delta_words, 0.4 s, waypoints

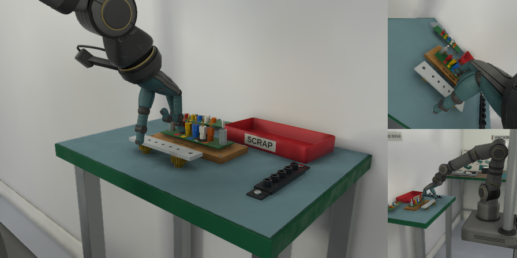R -52 159 543, 0 100 0, 67 0 74, 59, tips 13 -10 103, 13 85 105, 5 36 62. Base. Camera 206, 0 27 96, 100 0 0

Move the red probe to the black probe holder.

R right 3 up 14 away 10 ccw 4 close 23t500518501i500488500m500500501 B500500500
